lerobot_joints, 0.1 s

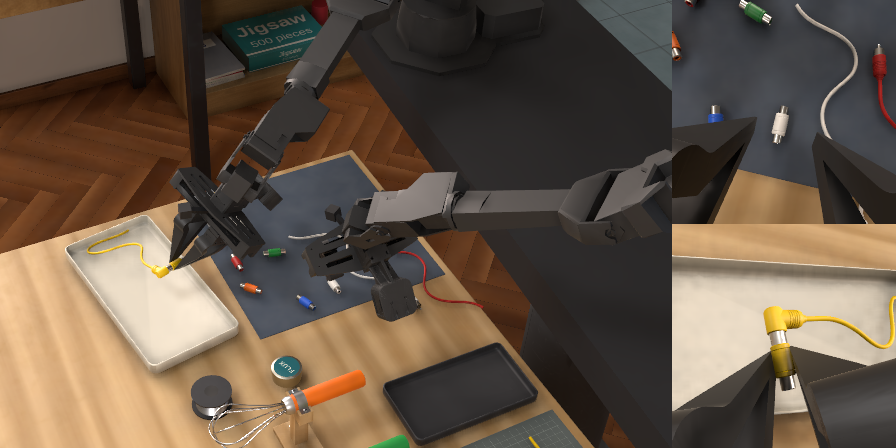R joints 40 56 51 -32 49 -152, 617 -114 820, 59 -3 -81, 37 -88 30, 10. L joints 50 47 69 26 41 130, 413 -35 813, 5 -50 -87, -99 -11 1, 36. Camera 855 951 1876, -30 -68 -67, -93 38 3
{"right_j1.pos": 39.6, "right_j2.pos": 56.4, "right_j3.pos": 51.5, "right_j4.pos": -32.0, "right_j5.pos": 48.8, "right_j6.pos": -151.9, "right_grip.pos": 16, "left_j1.pos": 49.6, "left_j2.pos": 46.9, "left_j3.pos": 69.1, "left_j4.pos": 25.6, "left_j5.pos": 41.5, "left_j6.pos": 130.1, "left_grip.pos": 54}

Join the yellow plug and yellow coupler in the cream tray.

{"right_j1.pos": 39.8, "right_j2.pos": 59.9, "right_j3.pos": 49.6, "right_j4.pos": -32.5, "right_j5.pos": 48.1, "right_j6.pos": -151.2, "right_grip.pos": 0, "left_j1.pos": 49.6, "left_j2.pos": 46.9, "left_j3.pos": 69.1, "left_j4.pos": 25.6, "left_j5.pos": 41.5, "left_j6.pos": 130.1, "left_grip.pos": 54}
